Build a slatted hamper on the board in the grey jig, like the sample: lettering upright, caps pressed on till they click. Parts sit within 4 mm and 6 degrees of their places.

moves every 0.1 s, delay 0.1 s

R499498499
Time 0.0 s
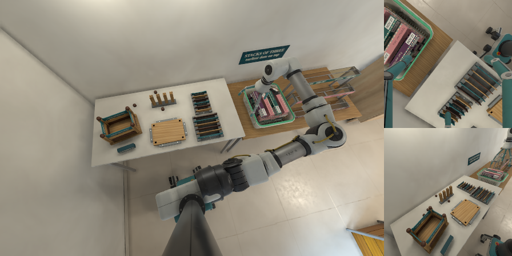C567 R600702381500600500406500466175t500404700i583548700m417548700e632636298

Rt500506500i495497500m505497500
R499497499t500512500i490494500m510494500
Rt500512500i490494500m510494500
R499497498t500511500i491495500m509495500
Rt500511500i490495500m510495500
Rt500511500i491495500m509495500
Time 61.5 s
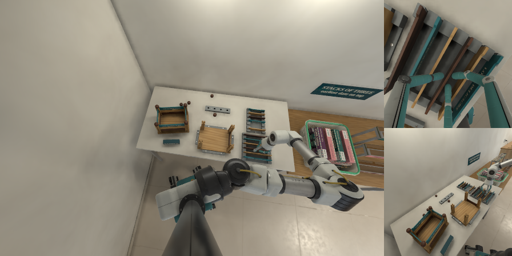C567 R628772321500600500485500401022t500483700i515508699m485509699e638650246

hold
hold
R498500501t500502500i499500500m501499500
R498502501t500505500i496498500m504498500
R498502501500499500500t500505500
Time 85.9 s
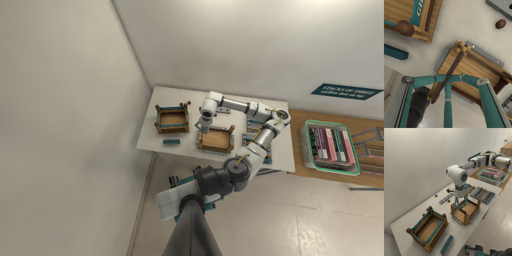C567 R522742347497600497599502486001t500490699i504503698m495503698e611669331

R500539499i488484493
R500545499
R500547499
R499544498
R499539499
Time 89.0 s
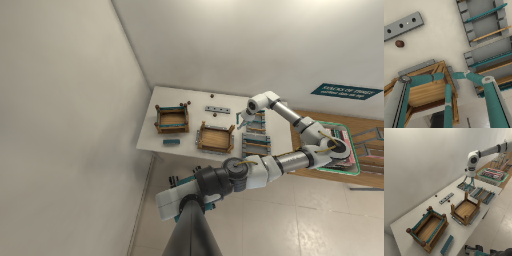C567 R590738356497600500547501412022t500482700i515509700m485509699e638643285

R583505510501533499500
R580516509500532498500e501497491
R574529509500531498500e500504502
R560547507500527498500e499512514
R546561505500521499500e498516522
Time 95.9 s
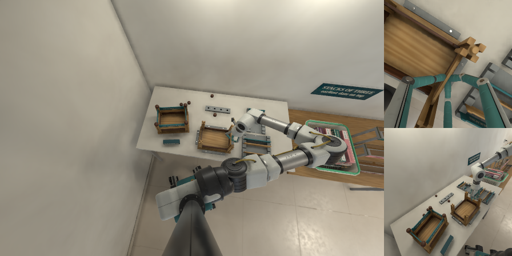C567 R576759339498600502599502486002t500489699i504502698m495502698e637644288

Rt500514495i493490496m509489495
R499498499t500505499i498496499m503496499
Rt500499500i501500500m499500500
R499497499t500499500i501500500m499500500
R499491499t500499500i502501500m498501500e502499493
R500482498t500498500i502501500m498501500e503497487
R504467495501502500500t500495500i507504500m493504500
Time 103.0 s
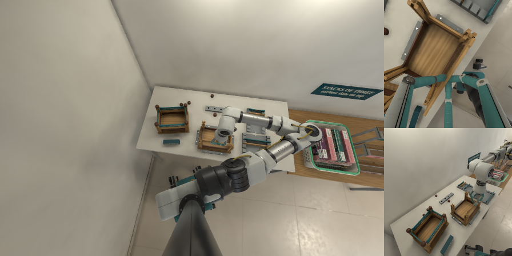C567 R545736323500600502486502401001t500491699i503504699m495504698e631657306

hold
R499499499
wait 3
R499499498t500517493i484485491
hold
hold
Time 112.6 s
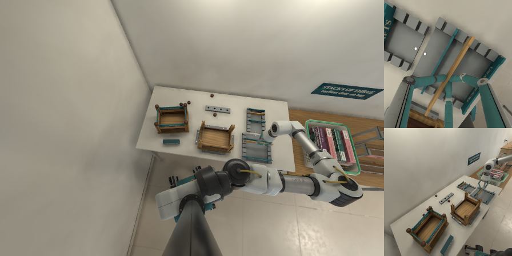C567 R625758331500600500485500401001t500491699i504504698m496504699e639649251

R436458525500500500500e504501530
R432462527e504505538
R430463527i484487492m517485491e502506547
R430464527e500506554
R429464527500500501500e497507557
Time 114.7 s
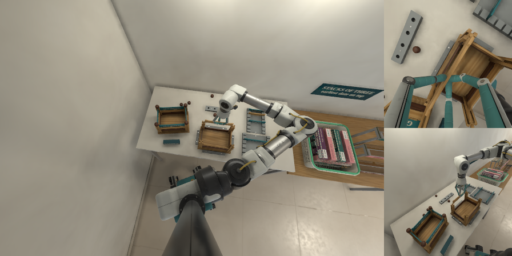C567 R550736361500600502485502401001t500491699i504504698m496504699e626654314

Rm518486490
R500499498
hold
hold
Rm519487490
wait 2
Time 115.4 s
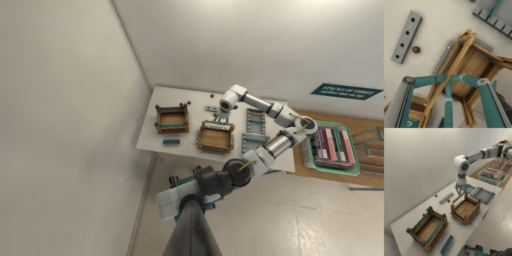C567 R550736360500600502485502401001t500491699i504504698m496504699e626654314

hold
R499500498
R499502498500500499500
R499504498
R499507499
R499510499
R499514499
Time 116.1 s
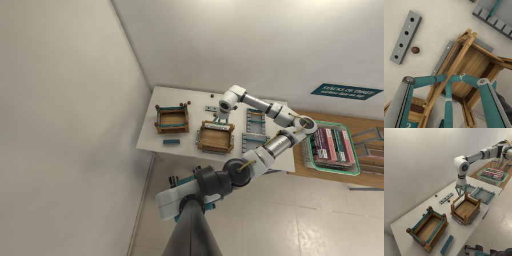C567 R551738360501600502485502401001t500491699i504504698m496504699e626655315

R499519499
R499528499
R499536498
R500538498
R500535498e498505503
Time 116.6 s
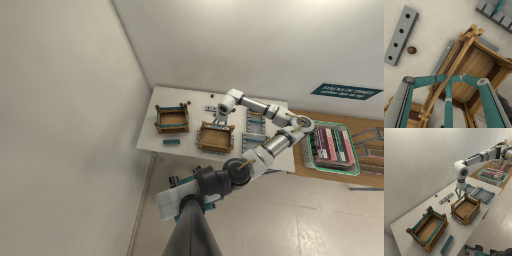C567 R550750360501600502485502401001t500491699i504504698m496504699e625658316

R499527499e499501503
R499518499e499500502
R499509499e500501500
hold
hold
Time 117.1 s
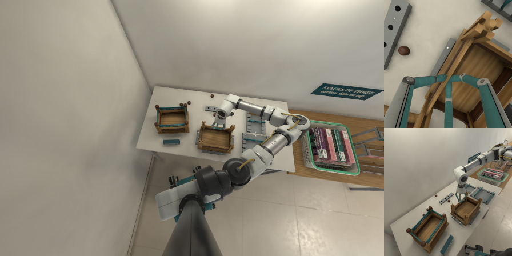C567 R551759360501600502485502401001t500491699i504504698m496504699e624658318

hold
Rt500513495i487491494m514490493
R499498499t500504499i495497498m505497498
Rt500499500i501500500m499500500
R499497499t500499500i501500500m499500500
R499492499t500499500i501501500m499501500
R500483498t500498500i502501500m498501500
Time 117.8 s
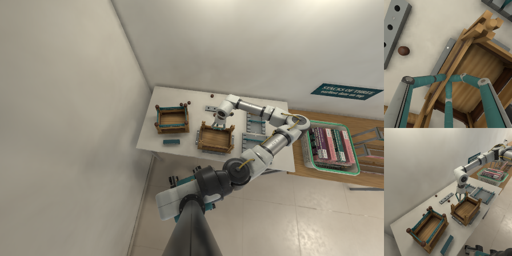C567 R550759360501600502485502401005t500488700i506505699m495505699e623658318

R502468499t500495500i505503500m494503500
R505456501t500494500i507503501m492503500
R516454506t500497500i506502501
R530462511i504501500m496501500
R548479518i502500500
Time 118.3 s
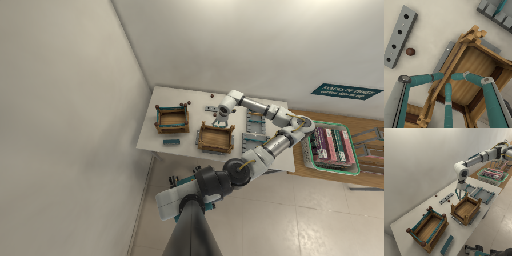C567 R552747361500600502485502401020t500482700i513509700m487509700e626656314

R560495523
R569505527i501500500
R572509528
R573510529500500500500
R573510528
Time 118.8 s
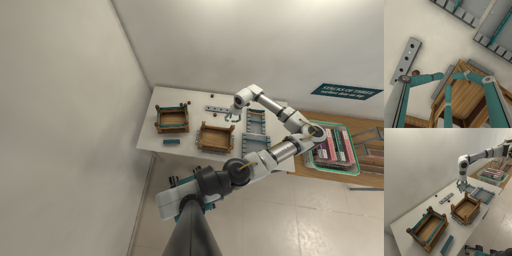C567 R579744373500600501485501401022t500483700i515509699m485509700e633653301

R574510529
R573510529
R573510529500500499500
R573509528
R573510528
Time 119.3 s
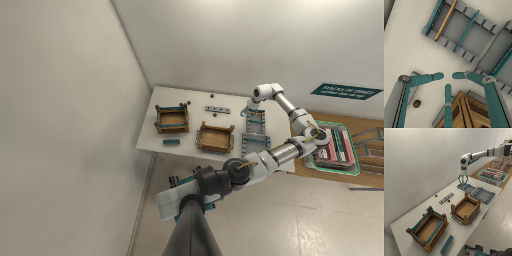C567 R607749384500600501485501401022t500483700i515509699m485509700e633653300

R570512528
R561522524
R548534519e484515531
R531543511e484516529
R517544506
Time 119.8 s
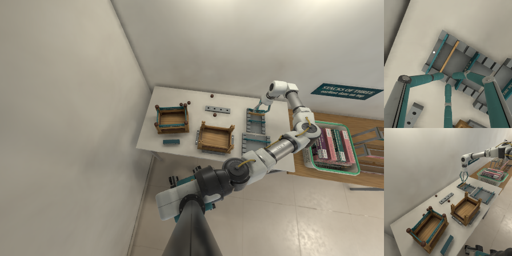C567 R635757395499600500485500401022t500483700i515509699m485509700e628657309

R506537501
R501528499
R499516498
R498506498500500500500
hold
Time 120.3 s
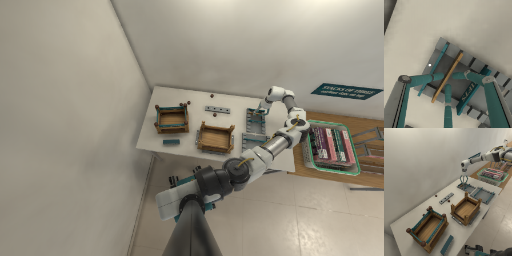C567 R639772397500600500485500401022t500483700i515509699m485509700e624661315

hold
R499498498
hold
Rt500505500i496498500m504497500
R498499499
Rt500505500i496498500m504497500
R498499499t500505500i496497500m505497500
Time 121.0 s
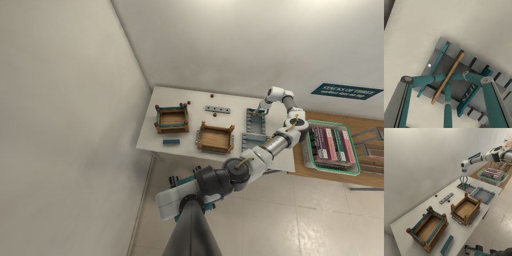C567 R639773397500600500485500401014t500487700i512507699m489507700e624662315

Rt500505500i496497500
Rt500501500i496497500m501500500
Ri495497500
Rt500500499
Ri495496499
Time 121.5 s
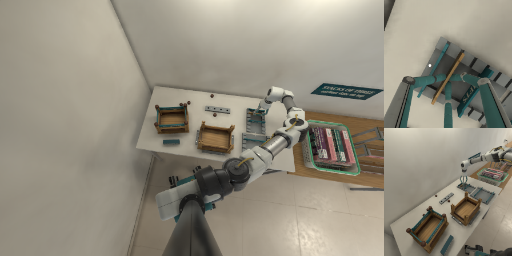C567 R639773397500600500485500401008t500489700i507505700m491506700e624662315

Rt500506498i495496497m506496498
R499495498t500513496i488492494m513491494
R499488498t500519493i482488491m519488491
R498481498i481487490m519488491
R496477496m518488491
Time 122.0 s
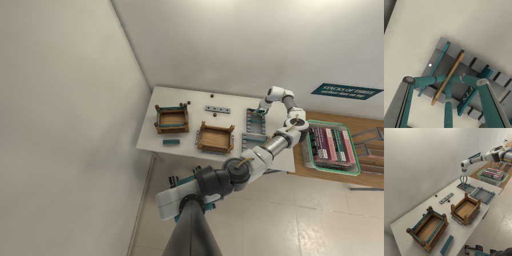C567 R639771397500600500485500401002t500491699i503504699m495504698e624662315

R486475492500499500500
R471473486500497500500
R455472479500493500500
R441470474500488500500
R433470470500481500500
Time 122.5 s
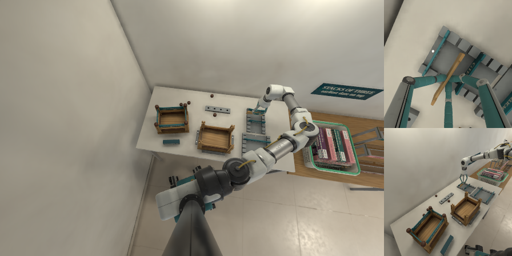C567 R629761393500600501490501401001t500491699i503504699m495504698e628657308

R429470469500475501500
R428470468500471501500
R428471467500469501500
R428471467499468500500
R428471467499467500500
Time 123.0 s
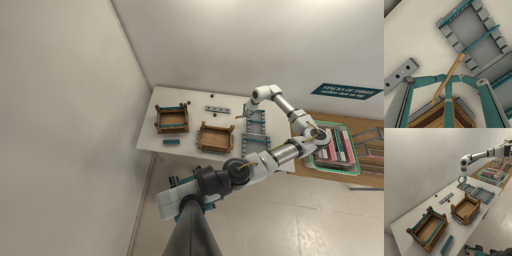C567 R600749380500600502527502404001t500491699i503504699m495504698e633653300

R428471468499467500500
R428472468500467501500
R429472468500467501500
R429472468500468501500
R429471468499468501500
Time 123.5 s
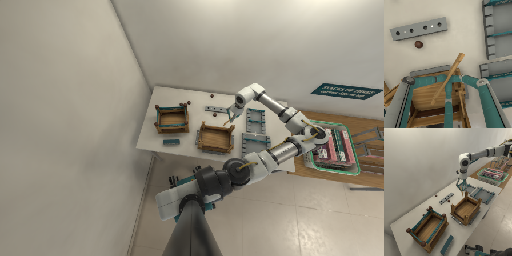C567 R567737366499600502572502430001t500491699i503504699m495504698e631653304

R428471468499468501500
R428471468500468501500e480498537
R428472468500468501500e474495542
R431475469500471501500e469493544
R436480471500477500500
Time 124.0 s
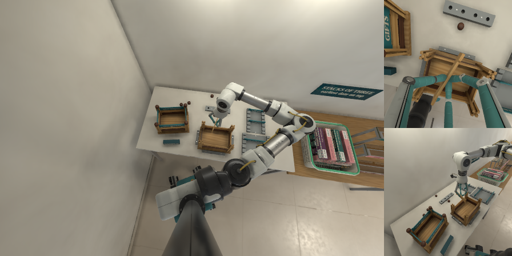C567 R538726354498600501595502470001t500491699i503504699m495504698e621653321

R446495475500484500500
R460517481500489500500
R474532487
R487536493499497501500
R495528496
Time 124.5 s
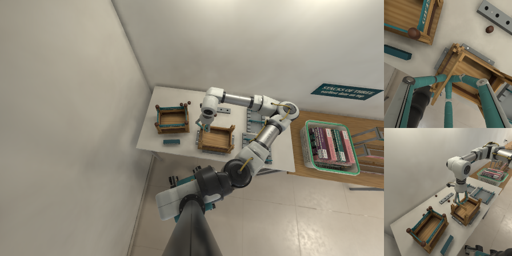C567 R523730347498600501599502485001t500491699i503504699m495504698e612654333

R499516498
hold
hold
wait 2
R499500499501500500500
R499502500502500500500
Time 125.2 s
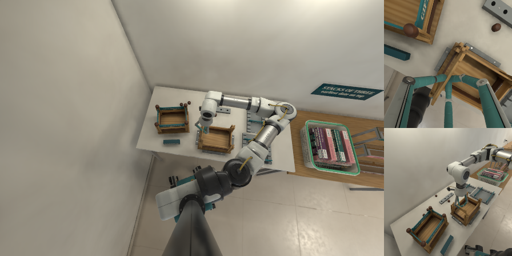C567 R522736346497600500599503486001t500491699i503504699m495504698e611657333

R499503500
R499504499
R499507499501500499500
R499510499
R499515499
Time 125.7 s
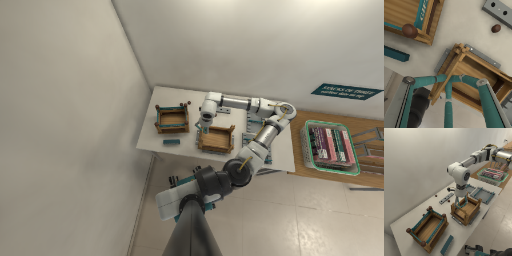C567 R522738347497600502599503486001t500491699i503504699m495504698e611657333

R499520499
R499529498
R499536498e500510499
R499538498e499509500
R499535499
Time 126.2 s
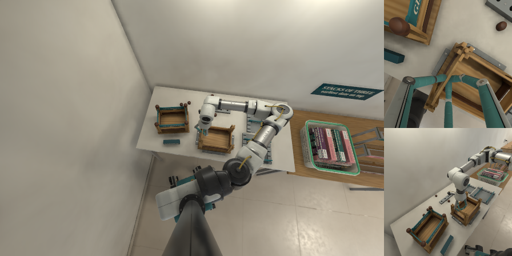C567 R522748347498600502599502486001t500491699i503504699m495504698e609661334

R499527499
R499518499
R500509498
hold
hold
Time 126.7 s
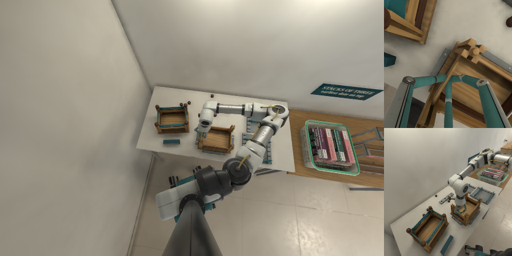C567 R522759347498600502599502486001t500491699i503504699m495504698e608664335

R499499499
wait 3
Rt500512496i486489493m513491494
R499498499t500504499i495496498m505497498
Rt500499500i501500500m499500500
R499497499t500499500i501501500m499501500
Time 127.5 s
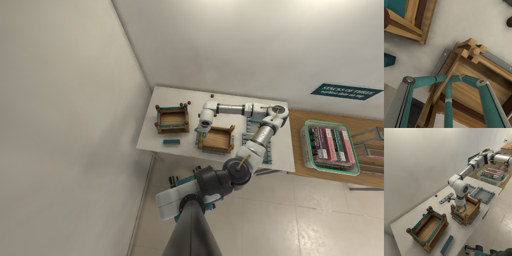C567 R522759347498600502599502486002t500490699i504504699m495505698e608664335

R499491498t500499500i501501500m499501500
R500482498t500498500i502501500m498501500
R505467500t500495500i507503500m495502500
R514455503500502500500t500494500i509503500m493502501
R533452508500507500500t500497500
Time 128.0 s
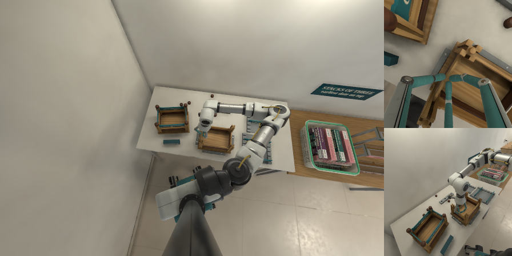C567 R522755347498600502599502486011t500486700i508507699m491507699e609663334

R553457513500513500500
R569470517500520500500m498501500
R577482519499526500500
R580491521499531499500
R581496522499533499500
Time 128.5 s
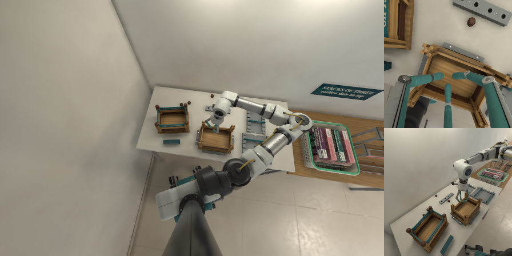C567 R547739354498600502592503462022t500483700i515509699m485509700e628655311

R581498522500534499500
R581499521500534499500
R581498521500534499500e516495460
R581498521500533499500e512497466
R581498522500533500500e509499473
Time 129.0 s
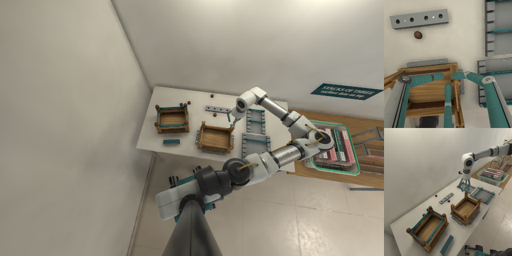C567 R581738364499600502564502423022t500483700i515509699m485509700e636651292

R581499522500534500500e505498481
R581501521500534500500e504500488
R580506521500534499500
R577517520500533499500
R571530519500531499500
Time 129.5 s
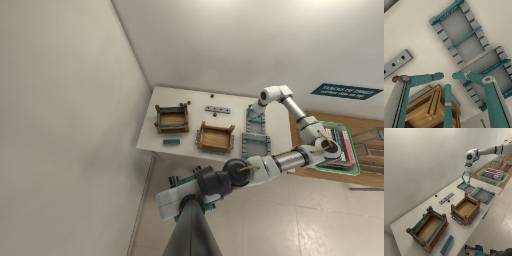C567 R611739372499600501524501403022t500483700i515509699m485509700e637651287

R559548515500527499500
R545560512500521499500
R528563506501514499500
R514558503
R505545500501503499500
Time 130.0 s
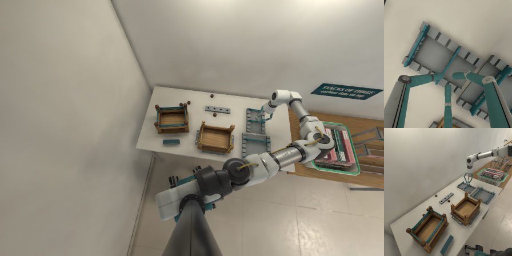C567 R635759379499600499488499401022t500483700i515509699m485509700e635653295

R501532499
R499518499
hold
hold
hold
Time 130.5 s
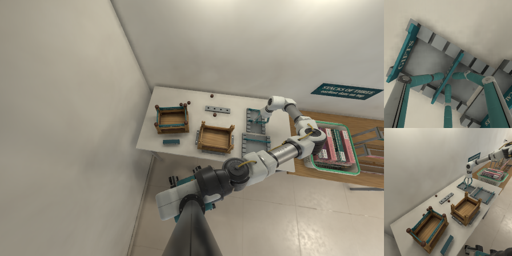C567 R636773379500600500485500401022t500483700i515509699m485509700e632656300

hold
R499498498
hold
hold
R498498498
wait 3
Rt500505500i496497500m504497500
R499498499
Rt500505500i496497500m504497500
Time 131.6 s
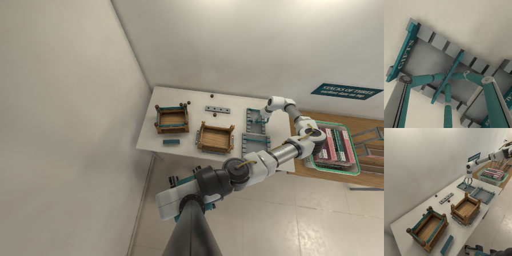C567 R636773379500600500485500401017t500486700i513508700m487507700e633656300

Rt500505500i496497500m505498500
Rt500505500i496497500m505498500
Rt500501500i495497500m505497500
Rt500500499i495497499m499500499
Ri495496499m498500499
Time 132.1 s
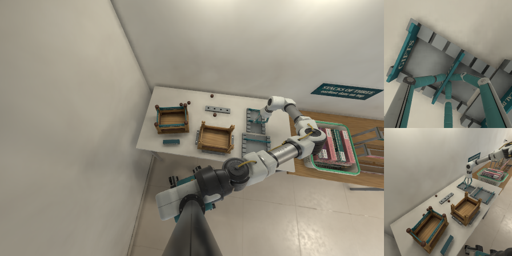C567 R636773379500600500485500401007t500489700i507505700m493505700e633656300

Rt500507498i496497498m505496498
R499497499t500513496i490493495m514491495
R499491499t500519493i483488491m520488491
R498484498t500519493i481486490m519487491
R495475496m517487491
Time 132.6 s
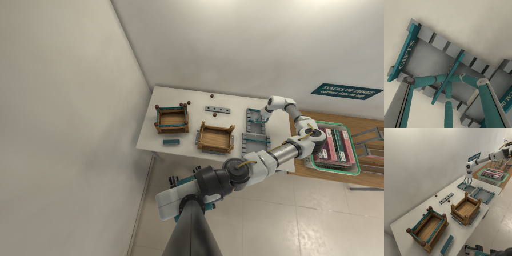C567 R636772379500600500485500401002t500491699i504504699m496504698e633655300

R489468491500498500500t500517493i482486490
R475462482500492500500
R461458472500483501500e511492468
R449455464500471500500e512493462
R443454460500460500500i483485491m516486492
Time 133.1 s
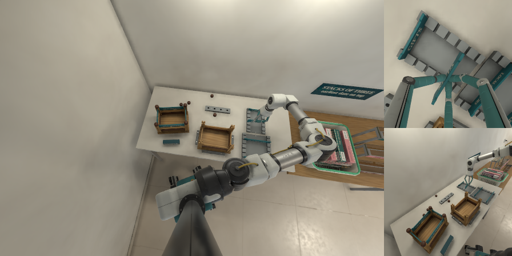C567 R627758373500600501497501400001t500491699i504504699m496504698e636652291

R440453458500453500500
R440454458500450501500i481488490m519488491
R440454459500449501500e504496474
R440454459500449501500e503498478
R440454459500449501500e502499483
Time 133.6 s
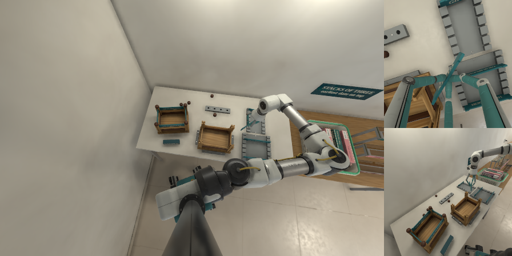C567 R601737356499600502566502425001t500491699i504504699m496504698e639649275

R441455459499450501500e501498490
R446462462499456501500e501500495
R452474466499463501500e499501502
R463499474499473501500e500501503
R473522482499482501500e499500506
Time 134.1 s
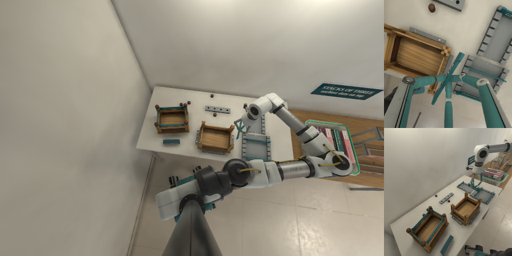C567 R581724342498600501596502473001t500491699i504504699m496504698e640649273

R485535489499490500500e500500505
R492534495500496500500
R497522498
R498511498
hold
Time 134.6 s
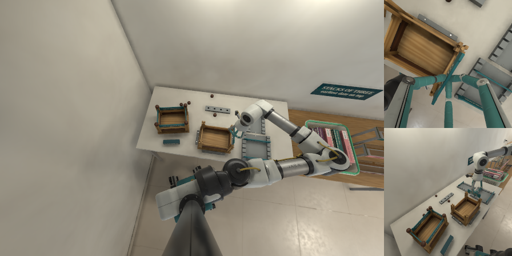C567 R576736338498600500599502485001t500491699i504504699m496504698e640649276

hold
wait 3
R499499500
R499499501
hold
hold
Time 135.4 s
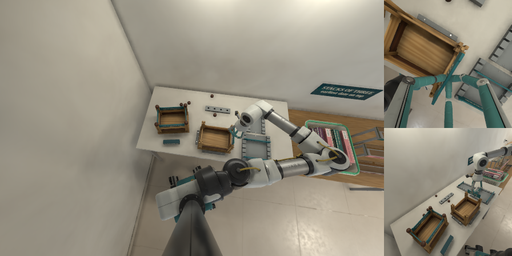C567 R576737339498600501599502485001t500491699i504504699m496504698e639649277

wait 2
R499500499499500500500
R499501500499500499500
R499503500
R499504500499500499500
R499507499
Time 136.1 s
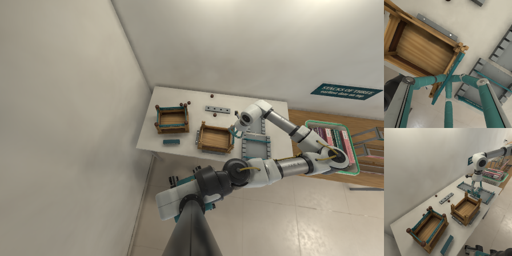C567 R576737339498600500599502485001t500491699i504504699m496504698e639649278

R499510499
R499514499
R499517499
R499520499
R498521499
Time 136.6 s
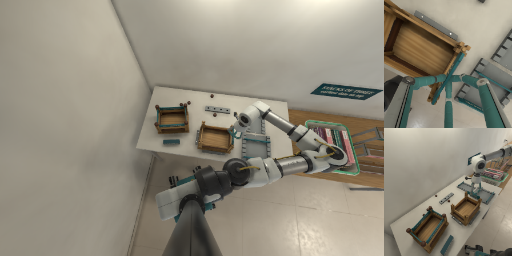C567 R576742339499600499599501485001t500491699i504504699m496504698e639649280

R499518498
R499513499
R499507499
hold
hold
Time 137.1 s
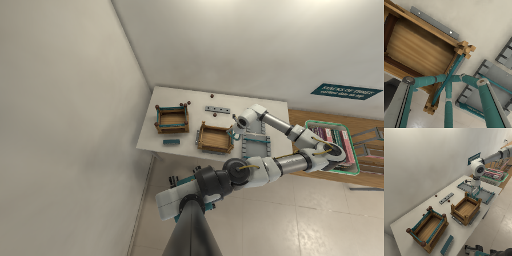C567 R576750339499600499599501485001t500491699i504504699m496504698e639650282

hold
Rt500509497i490493496m510493496
R499499499t500499500i500500501m500500501
Ri501500500m499500500
R499498499t500499500i501501500m499501500
R499492499t500499500i501501499m498501499
R500485498t500498499i502501499
R503477496t500493500i508503500m492503500e502500485
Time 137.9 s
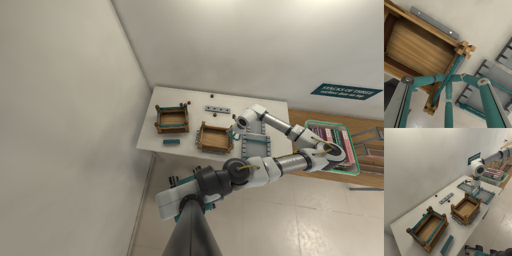C567 R576749339499600499599501485007t500488699i506506699m494506699e639649281

R508473492500502500500e504499475
R521480483500509500500t500498501m494502501e505497458
R534491472500519500500i502500500
R545502465500531500500t500501500i501500500
R549508461500540500500i501500500e497488428
